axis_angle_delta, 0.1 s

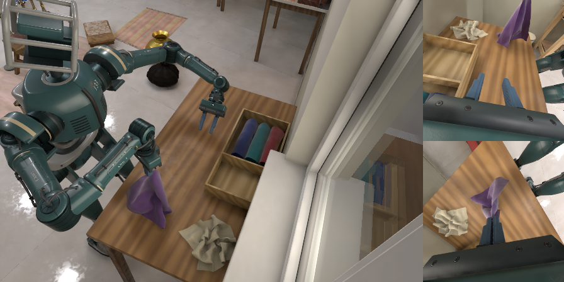R 401 -86 242, 0 -1 -100, -90 43 0, 2. L 475 258 161, 2 -80 -60, -100 0 -3, 40. Base. Camera 780 -563 1102, -21 62 -76, 92 39 6

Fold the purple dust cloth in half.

right position: 0.2 1.2 3.0; rotation: 0.00 0.00 1.00 6.5; gripper: 0.3
left position: -1.3 -2.1 0.0; rotation: -0.99 0.08 -0.07 6.7
base: 0.0 0.0 0.0
